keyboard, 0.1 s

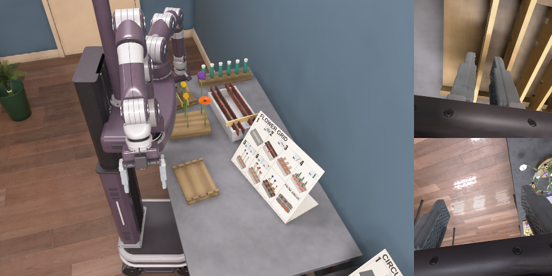R -175 866 644, 5 94 -35, 99 0 14, 94. L -146 1384 1709, 0 100 -1, -92 0 -40, 22. Base. Camera 1442, 0 72 69, 100 0 0

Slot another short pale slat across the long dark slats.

L> f5
